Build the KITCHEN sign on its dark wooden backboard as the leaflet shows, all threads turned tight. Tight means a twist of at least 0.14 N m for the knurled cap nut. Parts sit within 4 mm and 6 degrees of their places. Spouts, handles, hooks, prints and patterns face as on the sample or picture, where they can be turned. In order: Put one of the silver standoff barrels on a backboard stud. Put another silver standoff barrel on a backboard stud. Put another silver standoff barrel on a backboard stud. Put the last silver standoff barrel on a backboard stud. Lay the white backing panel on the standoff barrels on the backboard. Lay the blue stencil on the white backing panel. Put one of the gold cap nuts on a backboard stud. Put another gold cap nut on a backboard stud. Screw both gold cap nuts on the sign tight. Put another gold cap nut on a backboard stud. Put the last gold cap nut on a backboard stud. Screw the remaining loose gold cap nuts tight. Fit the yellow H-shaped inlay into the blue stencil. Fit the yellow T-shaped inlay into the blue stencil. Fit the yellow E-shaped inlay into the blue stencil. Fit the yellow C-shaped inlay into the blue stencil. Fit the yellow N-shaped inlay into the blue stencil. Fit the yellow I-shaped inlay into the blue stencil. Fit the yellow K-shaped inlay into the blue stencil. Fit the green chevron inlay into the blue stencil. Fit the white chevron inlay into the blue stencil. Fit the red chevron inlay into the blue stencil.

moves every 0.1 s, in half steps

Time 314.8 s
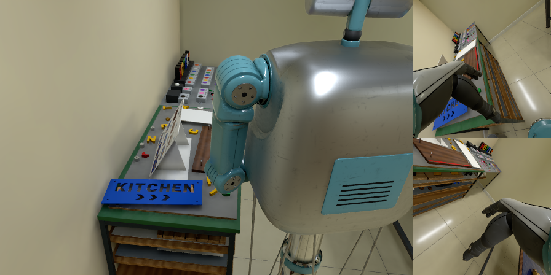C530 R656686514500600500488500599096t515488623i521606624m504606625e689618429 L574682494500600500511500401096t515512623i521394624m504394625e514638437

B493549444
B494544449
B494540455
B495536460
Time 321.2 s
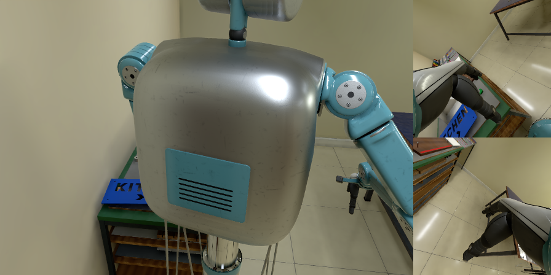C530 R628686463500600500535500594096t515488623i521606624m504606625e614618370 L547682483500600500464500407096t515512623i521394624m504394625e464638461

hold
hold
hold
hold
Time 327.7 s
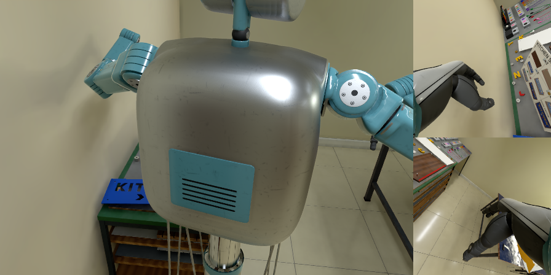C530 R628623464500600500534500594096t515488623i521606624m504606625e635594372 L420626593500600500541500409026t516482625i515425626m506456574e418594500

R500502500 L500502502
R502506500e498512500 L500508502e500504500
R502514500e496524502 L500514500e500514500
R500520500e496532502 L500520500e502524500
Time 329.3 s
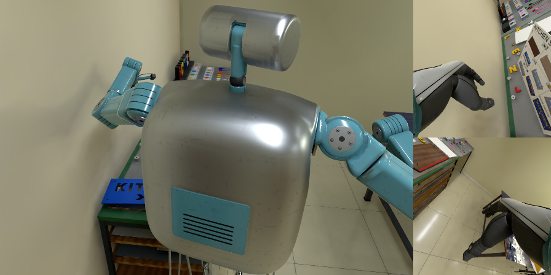C530 R629652464500600500534500594096t515488623i521606624m504606625e632626373 L420655593500600500541500409026t516482625i515425626m506456575e419622500

R500542500e498546502 L500542500e500544502
R500542500e498546502 L500540500e500544502
R500544500e498548502 L500544500e500546502
R500546500e498550502 L500548500e500548502
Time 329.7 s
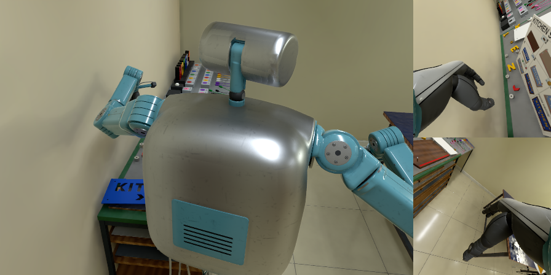C530 R629661464500600500534500594096t515488623i521606624m504606625e632636373 L420664593500600500541500409026t516482625i515425626m506456574e419632501

R500544500e498552504 L500546500e500548502
R500544502e496554504 L500544500e500548502
R500544502e495554507 L500544500e500546502
R500544500e495554507 L500542500e500544502
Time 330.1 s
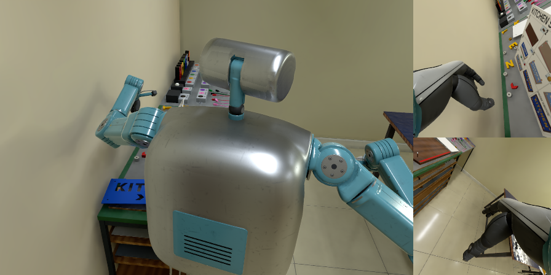C530 R629669464500600500534500594096t515488623i521606624m504606625e631647374 L420672593500600500541500409026t516482625i515425626m506456574e419642501

R502546500498500500500e494554505 L500544500e500546502
R502546502e496550504 L500544500e500546502
R502546502e498544504 L500544500e500544502
R500546502498500502500e500542504 L500542500e498544502
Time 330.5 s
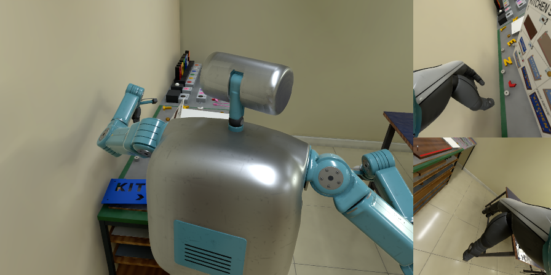C530 R629680464500600499534501594096t515488623i521606624m504606625e630657375 L420683593500600500541500409026t516482625i515425626m506456575e419652501

R500546502e502540504 L500540500e498544502
R500550504498500500500e502542504 L500542500e500546502
R500548504498500500500e503542506 L500544500e500544502
R500546502498500500500e503540506 L500542500498500500500e498542502
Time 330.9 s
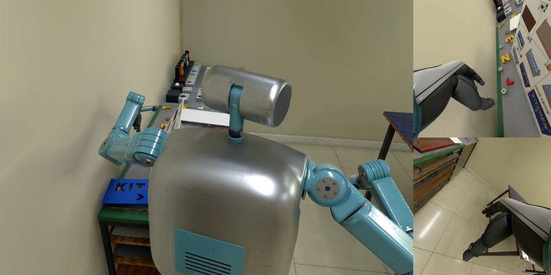C530 R629690465499600498534503594096t515488623i521606624m504606625e631666375 L420692593500600500541500409026t516482625i515425626m506456575e419661501

R502548502496500500500e502540504 L500540500e498544504
R502548502e503540506 L500540500e498546502
R502548504498500502500e503540506 L500542500e498546502
R500552504498500502500e502542504 L500544500e498548500
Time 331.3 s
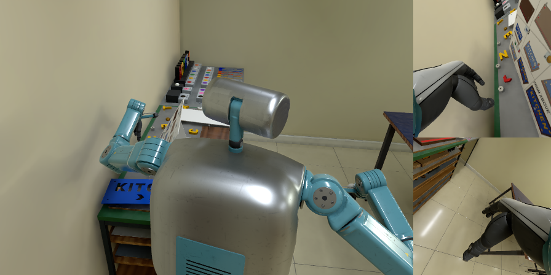C530 R629701465498600496534505594096t515488623i521606624m504606625e631675376 L420700593500600499541499409026t516482625i515425626m506456575e418671502

R500552504496500500500e503542506 L500544500e498548502
R500550502496500500500e503542506 L500542500e498546502
R502552504e503542506 L500544500e498546502
R502556504496500502500e503544506 L500546500e498548502
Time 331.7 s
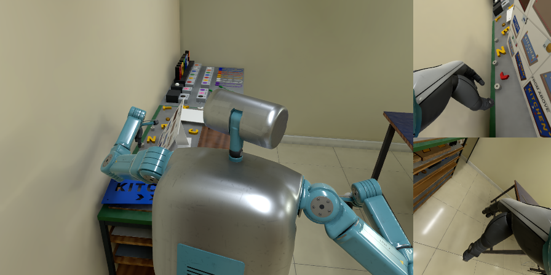C530 R630712466498600493534507594096t515488623i521606624m504606625e632683378 L420710593500600499541499409026t516482625i515425626m506456575e418681502

R502554504496500502500e503542508 L500544500e498548502
R500548504496500502500e503540508 L500540500e496546502
R500550502496500500500e503540506 L500540500e496546502
R500548502496500500500e505540508 L500536500e496546502
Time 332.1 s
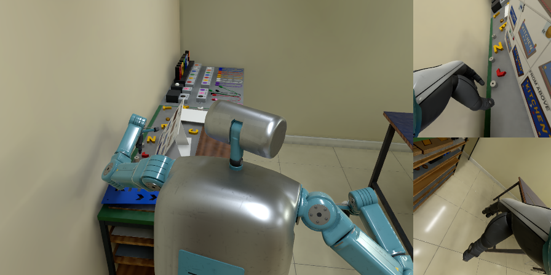C530 R630722466496599490534510593096t515488623i521606624m504606625e632692379 L420718593500600499541499409026t516482625i515425626m506456575e417690502

R500542502e505540508 L500532500e496546504
R502532504498500500500e505534508 L500526500e498538502
R500526502498500502500e503522506 L500520500e500528502
R500516500e500512502 L500512500e500516500
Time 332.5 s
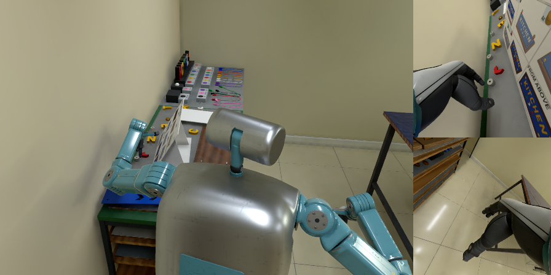C530 R630729467495599489534512593096t515488623i521606624m504606625e633699381 L420723593500600499541499409026t516482625i515425626m506456575e417698503

R500510500e500506500 L500506500502500500500e502508498
hold
hold
hold
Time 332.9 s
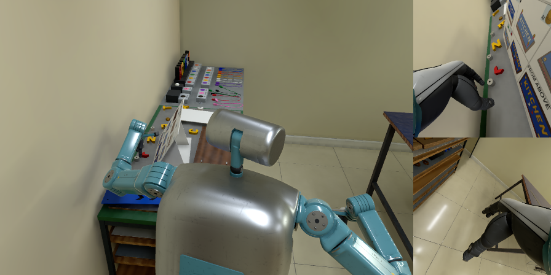C530 R630729467495599489534512593096t515488623i521606624m504606625e633700380 L420723593500600500541500409026t516482625i515425626m506456575e417699503

L492514519
L483526538
L477536550
L477538554
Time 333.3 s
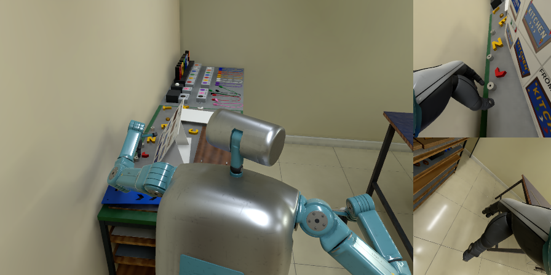C530 R630729467495599489534512593096t515488623i521606624m504606625e633700380 L416729601500600500541499409026t516482625i515425626m506456575e420698507

L479534550
L482526542500500502500
L488516523
L497506508
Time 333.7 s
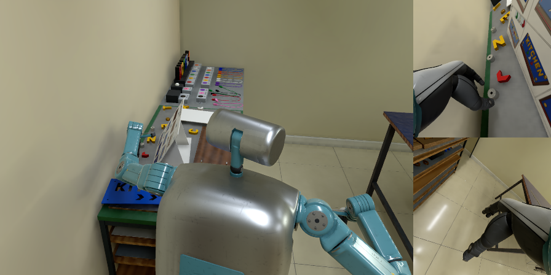C530 R630729467495599489534512593096t515488623i521606624m504606625e633700380 L413733608500600499541499409026t516482625i515425626m506456575e426696514

hold
hold
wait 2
L500520500t500497500i500502500
L500538500t500495499i500505499m500500499
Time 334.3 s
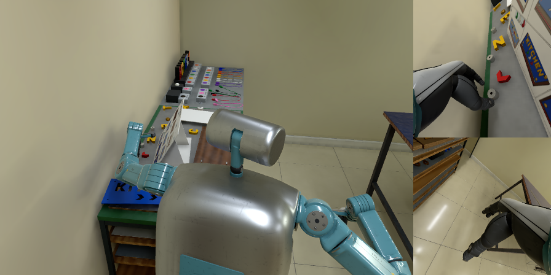C530 R630729467495599489534512593096t515488623i521606624m504606625e633700380 L413734608500600500541500409025t516481625i515426626m506456574e427696514

R500500500 L500544500t500498500i500502500m500500499
L498534500m499500500
L500520500m500500501
hold
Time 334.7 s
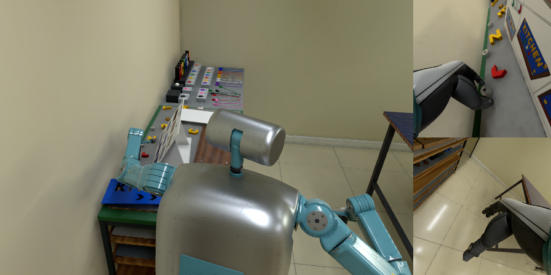C530 R630729467495599489534512593096t515488623i521606624m504606625e633700380 L413741608500600500541500409022t516479624i516427626m506457574e428698513

hold
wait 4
L502500500
hold
hold
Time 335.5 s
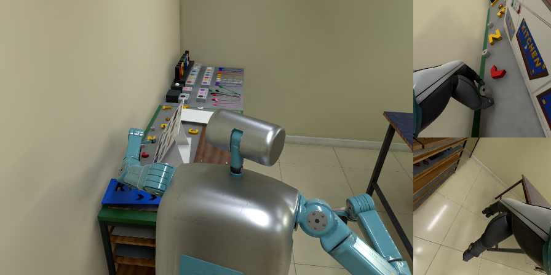C530 R630729467495599489534512593096t515488623i521606624m504606625e633700380 L414742608500600500541500409023t516480625i516427626m506457575e428698513

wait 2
L498504500
L498506500
L500506500
L500506500
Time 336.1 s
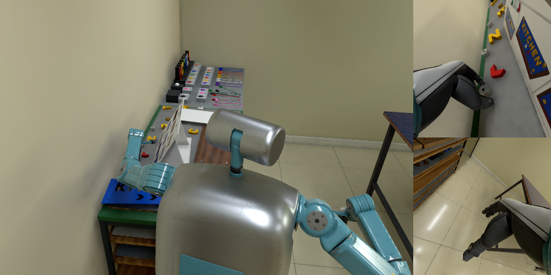C530 R630729467495599489534512593096t515488623i521606624m504606625e633700380 L413742608500600500541500409023t516480625i516427626m506457575e428698513

L500506500
L500506500
L500508500
L500500500500500500500
Li499499500
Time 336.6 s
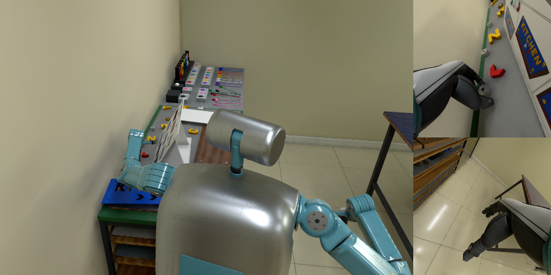C530 R630729467495599489534512593096t515488623i521606624m504606625e633700380 L414743608500600500541500409022t516480625i515428626m506457575e428699513

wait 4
Lt499499500i500501500
L500498500t499494500i500506500
hold
L500498500500500498500t500495500i500506500
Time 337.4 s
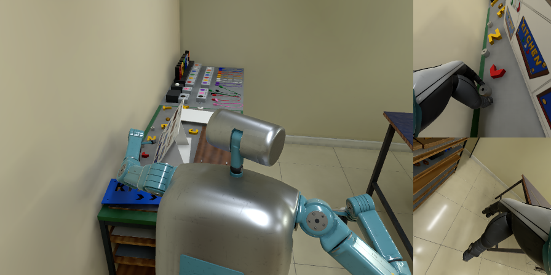C530 R630729467495599489534512593096t515488623i521606624m504606625e633700380 L413743608500600500541500409017t515475625i515431626m506457575e428699513

Lt500495500i500506500
L500498500t500495500i500506500
Lt500495500i500506500
Lt501497499i501505499m500500499
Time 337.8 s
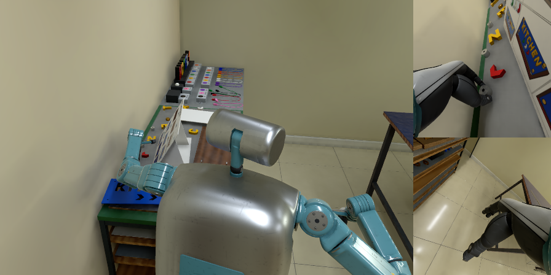C530 R630729467495599489534512593096t515488623i521606624m504606625e633700380 L414742608501600500541500409011t515472625i515436626m506457575e428698513

Lt502491497i502510497m500500497
Lt502485495i503515494
Lt501483495i502515495m500500497
Lt501483495i502515495m500500497
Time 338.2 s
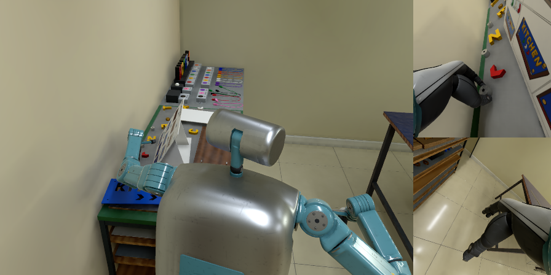C530 R630729467495599489534512593096t515488623i521606624m504606625e633700380 L414742608500600500541500409009t515471624i516438625m506456572e428698513

Lm500500497
Lm500500497
Lm500500497
hold
Lm500500497
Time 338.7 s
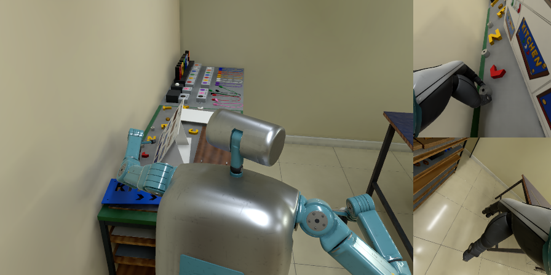C530 R630729467495599489534512593096t515488623i521606624m504606625e633700380 L414742608500600500541500409009t514471624i516437625m507456567e428698513

hold
Lt503483495m500500497
hold
L500482500
L504452500m500499499
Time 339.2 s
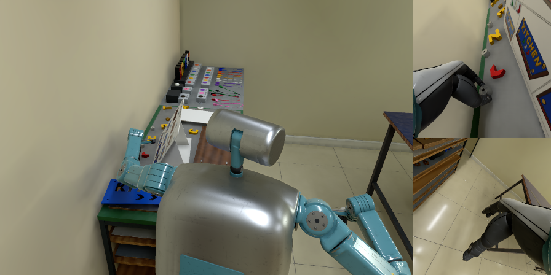C530 R630729467495599489534512593096t515488623i521606624m504606625e633700380 L414741608500600500541500409009t515471624i515437625m507456564e428698513

L508420499500498500500
L510400497500496500500
L510392497500494500500
L510390497498494500500
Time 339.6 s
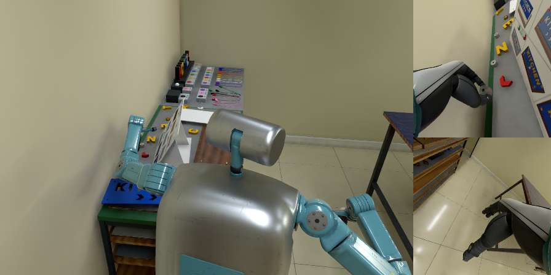C530 R630729467495599489534512593096t515488623i521606624m504606625e633700380 L415722608500600500544500410010t515471624i515437625m507455563e426693515

L510392499498494500500
L510392499500496500500
L512392497500496500500
L512390497500494500500
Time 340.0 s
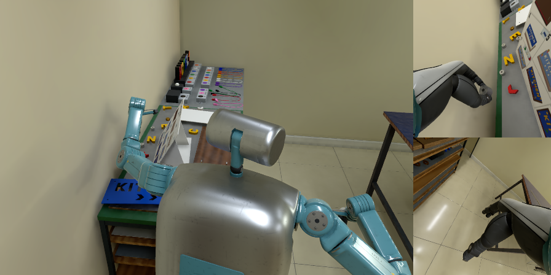C530 R630729467495599489534512593096t515488623i521606624m504606625e633700380 L418699607500600500547500412010t515471624i515437625m507455563e428683521

L514392497500494500500
L518394496500494500500
L536402495
L559416490498496500500
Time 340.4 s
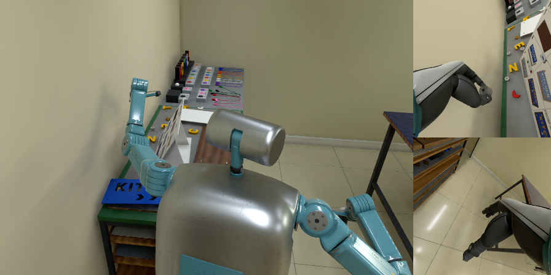C530 R630729467495599489534512593096t515488623i521606624m504606625e633700380 L422677606500600500550500414010t515471624i515437625m507455563e433671526

L581438484500494500500
L595464481500494500500
L603486480500494500500
L607496480498494500500
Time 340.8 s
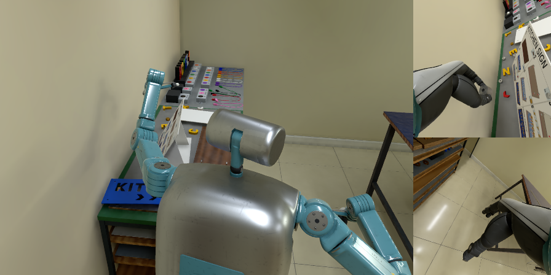C530 R630729467495599489534512593096t515488623i521606624m504606625e633700380 L438668603500600500553500415010t515471624i515437625m507455563e442669530

L603498482500496500500e523494508
L587498484500496500500e490470499
L573500485e480458496
L575506485498496498500e492458499
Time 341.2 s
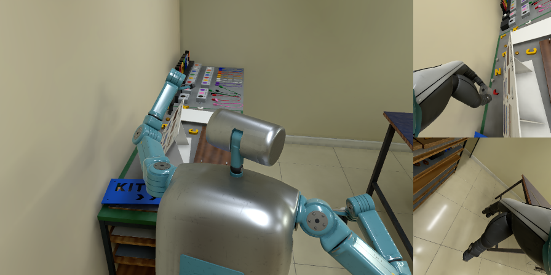C530 R630729467495599489534512593096t515488623i521606624m504606625e633700380 L460668599499600500557501418010t515471624i515437625m507455563e443665531

L591514481498496498500e506462501
L597528481500494498500e516472504
L591548481500494498500e518486504
L573572487500494498500e516506504
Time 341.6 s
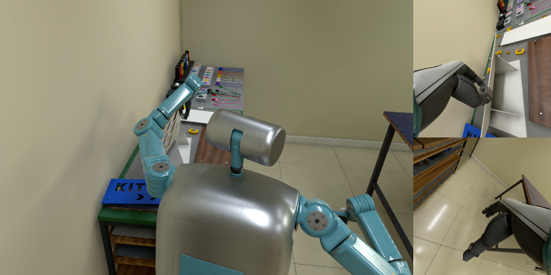C530 R630729467495599489534512593096t515488623i521606624m504606625e633700380 L479674595500600500560500420010t515471624i515437625m507455563e446659532

L555588491e510524503
L541600492500496500500e510542503
L533604493500494500500e510550501
L531604493500494498500e512548501
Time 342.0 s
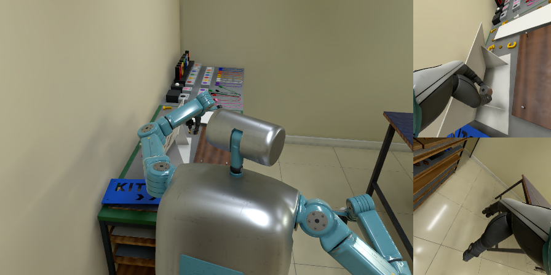C530 R630729467495599489534512593096t515488623i521606624m504606625e633700380 L489694594500600500563500422010t515471624i515437625m507455563e448666532

L531604493500496498500
L531604493500496500500
L530602495500494500500
L528592495
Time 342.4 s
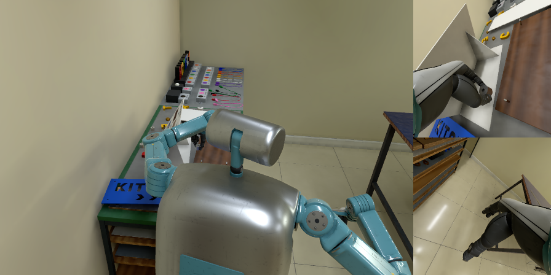C530 R630729467495599489534512593096t515488623i521606624m504606625e633700380 L495716592500600500566500425010t515471624i515437625m507455563e452677532

L522578496500496500500
L516552497
L506524497
L502506500
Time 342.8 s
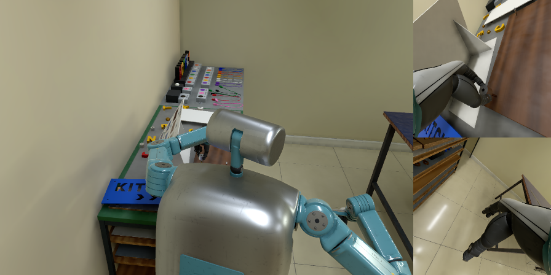C530 R630729467495599489534512593096t515488623i521606624m504606625e633700380 L499727591500600500567500426010t515471624i515437625m507455563e456683531

hold
Lt503484496
hold
L500502500
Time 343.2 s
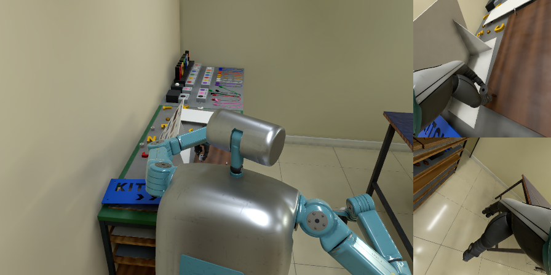C530 R630729467495599489534512593096t515488623i521606624m504606625e633700380 L499727592500600500567500426010t516471624i515437625m507455563e456683531

L500506498
L500510498
L500512500
hold
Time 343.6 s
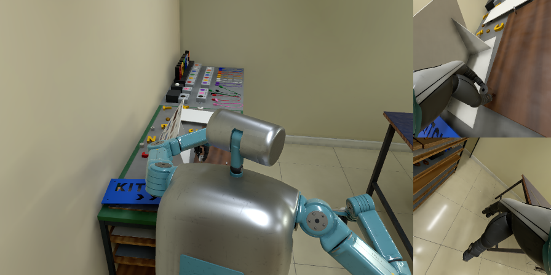C530 R630729467495599489534512593096t515488623i521606624m504606625e633700380 L499729591500600500567500426010t516471624i515437625m507455563e456683530

hold
hold
L500506500
L500516500
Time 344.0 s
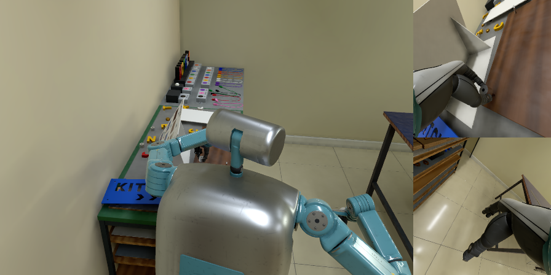C530 R630729467495599489534512593096t515488623i521606624m504606625e633700380 L499730591500600500567500426010t516471624i515437625m507455563e456684530

L500528500
L500534500
L500530500e500506498
L500520500
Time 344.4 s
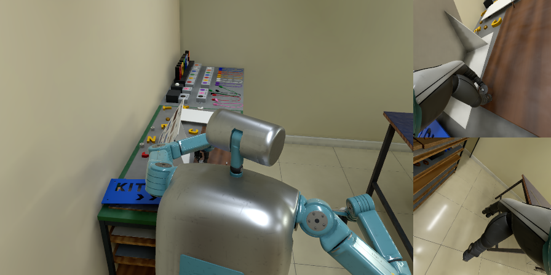C530 R630729467495599489534512593096t515488623i521606624m504606625e633700380 L499737591500600500567500426010t516471624i515437625m507455563e456686530

L500510500
L500506500
hold
L500502500
hold
